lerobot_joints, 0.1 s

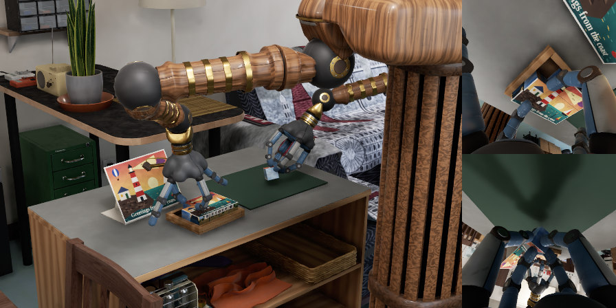R joints 41 73 -109 102 95 -39 -106, 624 43 74, -1 67 -75, -92 29 27, 35, tips 0 -27 178, 17 0 174, 0 27 178, -18 0 174. L joints 84 89 -119 122 78 -59 -123, 486 423 60, 4 -14 -99, 95 30 -1, 46, tips 0 32 163, 146 0 157, 0 -33 163, -143 0 160. Torso joints 429. Base. Camera -1192 1175 857, 84 -44 -33, -47 -88 0
{"right_j1.pos": 41.3, "right_j2.pos": 73.2, "right_j3.pos": -109.2, "right_j4.pos": 101.6, "right_j5.pos": 95.1, "right_j6.pos": -39.3, "right_j7.pos": -106.1, "right_grip.pos": 18, "right_thumb_x.pos": 0.0, "right_thumb_y.pos": -27.3, "right_thumb_z.pos": 178.3, "right_index_x.pos": 17.4, "right_index_y.pos": 0.2, "right_index_z.pos": 173.8, "right_middle_x.pos": -0.5, "right_middle_y.pos": 27.4, "right_middle_z.pos": 177.9, "right_ring_x.pos": -17.6, "right_ring_y.pos": -0.2, "right_ring_z.pos": 173.7, "left_j1.pos": 83.7, "left_j2.pos": 89.0, "left_j3.pos": -118.9, "left_j4.pos": 121.6, "left_j5.pos": 78.2, "left_j6.pos": -59.0, "left_j7.pos": -123.2, "left_grip.pos": 24, "left_thumb_x.pos": 0.0, "left_thumb_y.pos": 32.4, "left_thumb_z.pos": 163.2, "left_index_x.pos": 146.1, "left_index_y.pos": -0.1, "left_index_z.pos": 157.3, "left_middle_x.pos": -0.1, "left_middle_y.pos": -33.2, "left_middle_z.pos": 163.0, "left_ring_x.pos": -142.8, "left_ring_y.pos": -0.1, "left_ring_z.pos": 160.4, "t1.pos": 428.9, "forward.pos": 0.0, "left.pos": 0.0, "turn_left.pos": 0.0}

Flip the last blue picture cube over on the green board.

{"right_j1.pos": 41.3, "right_j2.pos": 72.2, "right_j3.pos": -109.0, "right_j4.pos": 101.2, "right_j5.pos": 93.8, "right_j6.pos": -39.8, "right_j7.pos": -123.4, "right_grip.pos": 10, "right_thumb_x.pos": 0.0, "right_thumb_y.pos": -19.6, "right_thumb_z.pos": 174.7, "right_index_x.pos": 16.2, "right_index_y.pos": 0.2, "right_index_z.pos": 173.4, "right_middle_x.pos": -0.4, "right_middle_y.pos": 16.5, "right_middle_z.pos": 173.0, "right_ring_x.pos": -16.3, "right_ring_y.pos": -0.2, "right_ring_z.pos": 173.1, "left_j1.pos": 83.7, "left_j2.pos": 89.1, "left_j3.pos": -118.7, "left_j4.pos": 121.8, "left_j5.pos": 78.4, "left_j6.pos": -59.1, "left_j7.pos": -123.1, "left_grip.pos": 24, "left_thumb_x.pos": 0.0, "left_thumb_y.pos": 32.4, "left_thumb_z.pos": 163.2, "left_index_x.pos": 146.2, "left_index_y.pos": -0.1, "left_index_z.pos": 157.1, "left_middle_x.pos": -0.2, "left_middle_y.pos": -33.8, "left_middle_z.pos": 163.0, "left_ring_x.pos": -145.5, "left_ring_y.pos": -0.1, "left_ring_z.pos": 157.1, "t1.pos": 428.3, "forward.pos": 0.0, "left.pos": 0.0, "turn_left.pos": 0.0}
